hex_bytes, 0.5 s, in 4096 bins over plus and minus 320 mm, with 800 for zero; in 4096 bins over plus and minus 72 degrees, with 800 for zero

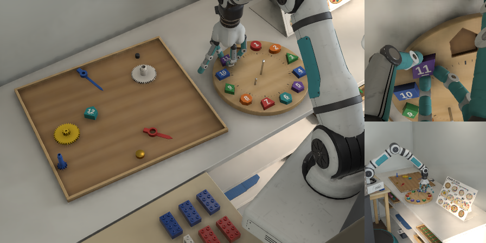R 160 1281 1250, 1 100 -1, 79 -2 -61, 23, tips 0 -19 146, 99 -33 140, 11 16 146, -12 16 146, -96 -31 142. Base. Camera 1316, 1 79 61, 100 -2 0

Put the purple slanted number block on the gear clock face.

800800800800800800CE78007BF81480080080082382A80F7DC839814800800806800800800
